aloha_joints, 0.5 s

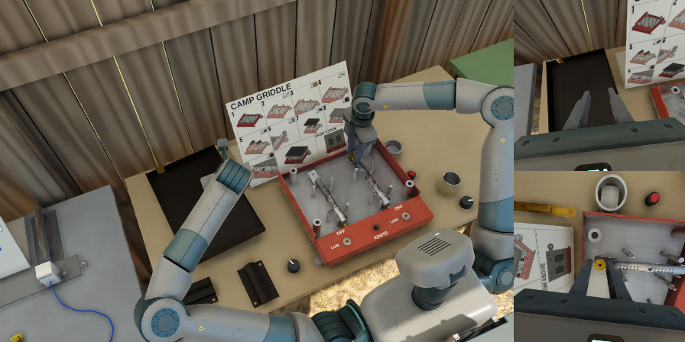R joints 142 18 -131 96 -41 73 143, 567 -105 78, 0 0 -100, -100 4 0, 32. L joints 151 58 -115 115 -79 82 53, 567 340 194, 58 0 -82, 0 -100 0, 41. Torso joints 440. Base. Camera -149 462 1239, 55 -18 -82, -37 -93 -5
[2.632, 1.007, -2.004, 1.999, -1.381, 1.432, 0.924, 0.32, 2.486, 0.318, -2.284, 1.671, -0.710, 1.279, 2.500, 0.25, 0.440, 0.000, 0.000, 0.000]

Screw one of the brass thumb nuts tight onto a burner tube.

[2.632, 1.006, -2.003, 1.996, -1.379, 1.432, 0.922, 0.32, 2.364, 0.395, -2.070, 1.654, -0.858, 1.421, 1.813, 0.25, 0.439, 0.000, 0.000, 0.000]
